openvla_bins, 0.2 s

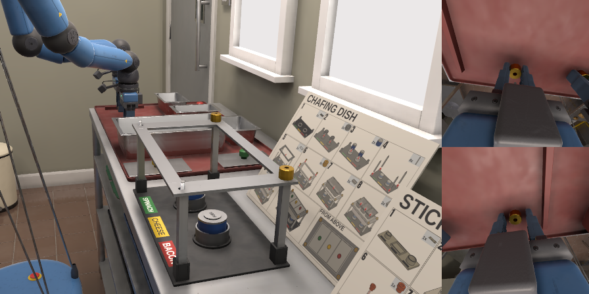R -325 -78 1638, -4 95 32, 35 31 -88, 44. L -384 -151 1782, -5 95 32, 35 32 -88, 26. Base. Camera 490, 4 -95 -32

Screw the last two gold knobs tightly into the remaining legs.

128 130 129 128 128 128 120 128 128 128 128 128 128 38 128 128 128
